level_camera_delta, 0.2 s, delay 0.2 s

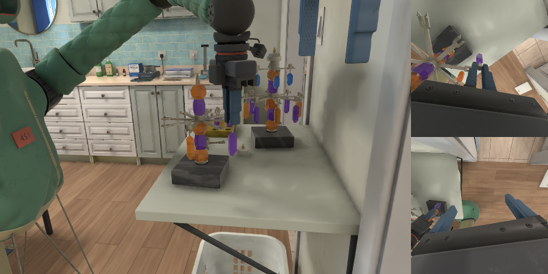R 144 19 366, 0 100 0, 10 0 -100, 110. L 51 167 616, 0 100 1, 45 1 -89, 12. Base. Camera 345, -1 32 95, 100 4 0

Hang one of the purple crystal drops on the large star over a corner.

R501501501500500500500 L485503490500500500497 B500500500
